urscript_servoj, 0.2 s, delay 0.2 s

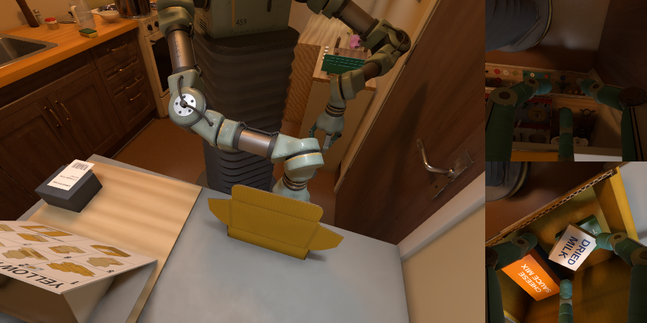R joints 55 15 -64 66 87 -107 90, 564 -111 69, 0 0 -100, 98 -22 0, 80, tips 0 -48 146, 42 24 147, -42 24 146. L joints 59 40 -91 116 -151 98 130, 381 170 82, 0 0 -100, 14 99 0, 41, tips 0 29 146, 24 -14 147, -25 -15 147. Torso joints 485. Base. Camera 819 -387 649, -62 32 -72, 43 90 3
servoj([0.9529, 0.2625, -1.1159, 1.1539, 1.5172, -1.8726, 1.5775]) # right
rq_move(111) # right
set_thumb([0.000, -0.048, 0.146]) # right
set_index([0.042, 0.024, 0.147]) # right
set_middle([-0.042, 0.024, 0.146]) # right
servoj([1.0295, 0.7062, -1.5938, 2.0260, -2.6370, 1.7086, 2.2703]) # left
rq_move(181) # left
set_thumb([0.000, 0.029, 0.146]) # left
set_index([0.024, -0.014, 0.147]) # left
set_middle([-0.025, -0.015, 0.147]) # left
set_torso([0.485])
set_base([0.000, 0.000, 0.0000])

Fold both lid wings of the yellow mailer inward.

servoj([0.9818, 0.2839, -1.1175, 1.2182, 1.5832, -1.9446, 1.6482]) # right
set_index([0.041, 0.024, 0.146]) # right
rq_move(180) # left
set_index([0.025, -0.014, 0.147]) # left
set_middle([-0.026, -0.015, 0.147]) # left
set_base([0.000, 0.000, 0.0005])
